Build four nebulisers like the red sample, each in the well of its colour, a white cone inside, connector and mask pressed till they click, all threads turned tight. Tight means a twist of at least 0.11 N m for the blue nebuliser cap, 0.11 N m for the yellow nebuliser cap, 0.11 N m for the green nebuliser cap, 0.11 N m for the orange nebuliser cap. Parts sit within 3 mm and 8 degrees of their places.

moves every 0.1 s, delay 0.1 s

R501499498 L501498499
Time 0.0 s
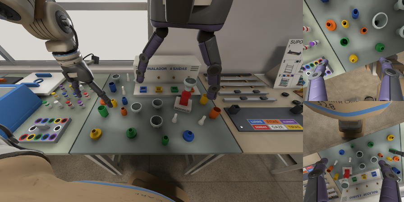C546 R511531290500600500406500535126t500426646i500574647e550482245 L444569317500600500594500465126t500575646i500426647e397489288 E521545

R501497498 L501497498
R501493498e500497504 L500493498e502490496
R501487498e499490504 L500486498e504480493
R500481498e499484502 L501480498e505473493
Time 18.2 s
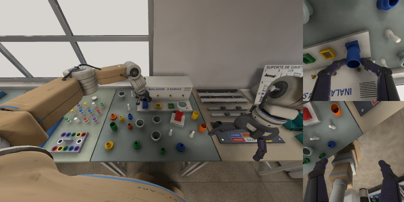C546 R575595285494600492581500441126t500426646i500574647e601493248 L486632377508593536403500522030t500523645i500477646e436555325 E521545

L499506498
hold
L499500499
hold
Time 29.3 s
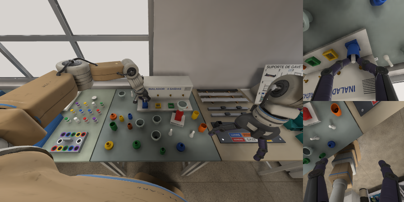C546 R575595285494600492581500441126t500426646i500574647e601493248 L486628377513593535406499535016t500517646i500484646e432547326 E521545

L489481488501494499500
L481484480502491500500t500512500i500488500
L473492472503487500500t500517500i500483500e478495497
L468500467503484499500t500515500e476489497
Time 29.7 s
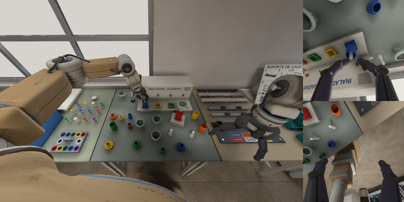C546 R575595285494600492581500441126t500426646i500574647e601492248 L480621371510592539403500526028t500523646i500479647e423545325 E521545

L466503465503483499500i500491500e482485497
L464505463503483500500e487485498
L465503464503483500500e494482499
L465504464503482501500e505481501
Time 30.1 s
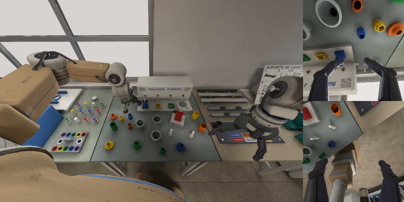C546 R575595285494600492581500441126t500426646i500574647e601493248 L465624356501589545400501501051t500534646i500467647e416539324 E521545

L465504464503482501500e513480502
L466504465503483501500e521482503
L465504465503482502500e531483504
L469504469503484502500e538486503
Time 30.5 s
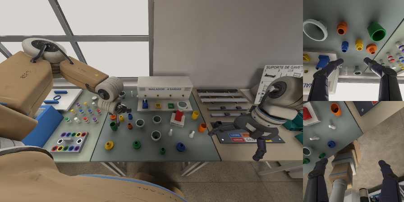C546 R575595286494600492581500441126t500426646i500574647e601493249 L450626341489587548403501475051t500534646i500467647e424531325 E521545

L474506474502487502500e536494502
L481508481501490502500e527504501
L490509490
L496510496500498501500
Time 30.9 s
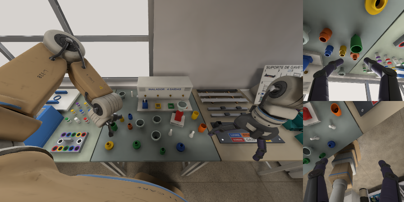C546 R575595286494600492581500441126t500426646i500574647e601493248 L440629332479585548409501459051t500534646i500467647e435531326 E521545

L499506498
L501503498
hold
hold
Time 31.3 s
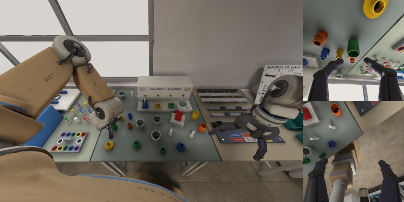C546 R575595285494600492581500441126t500426646i500574647e601493248 L439632331478585548409500458051t500534646i500467647e436533326 E521545

hold
L499503499
L499507499501500500500
L499511499
